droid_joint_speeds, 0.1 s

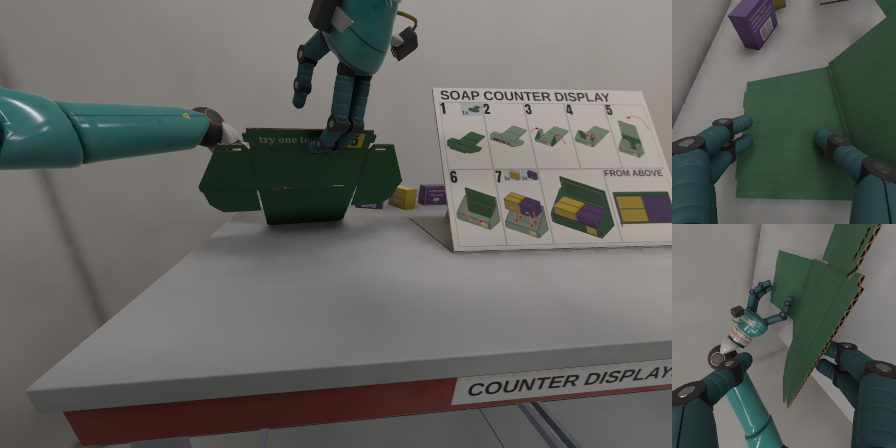R joints 134 50 -99 114 -114 40 68, 519 83 196, 52 52 -68, -48 -47 -74, 66, tips 0 -42 146, 12 42 146, -12 41 146. L joints 77 43 -33 52 -89 67 -161, 712 178 28, 33 -60 -72, -94 -25 -23, 64, tips 0 41 145, 12 -40 147, -12 -40 147. Torso joints 431. Base. Head 7 19. Camera 194 11 160, 94 11 -32, 12 -99 0

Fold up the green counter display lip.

[-0.23, 0.00, -0.13, 0.52, -0.93, 0.20, 0.82, 0.47, 0.000, 0.000, 0.000, 0.000, 0.000, 0.000, 0.000, 0.000, 0.000, 0.01, 0.03, 0.01, 0.05, 0.00, 0.01, 0.03, 0.38, 0.000, 0.000, 0.000, 0.000, 0.000, 0.000, 0.000, 0.000, 0.000, -0.007, 0.000, 0.000, 0.00, 0.00, 0.00]
